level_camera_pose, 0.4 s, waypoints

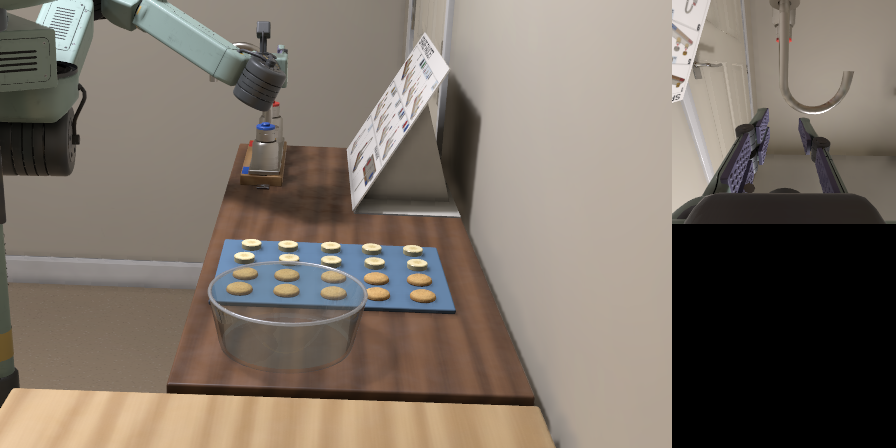R -114 322 1852, -2 0 100, -100 1 -2, 38. Base. Camera 558, 2 33 94, 100 -5 0
R472581713498500600400501498038 B500500500

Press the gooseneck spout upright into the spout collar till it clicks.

done
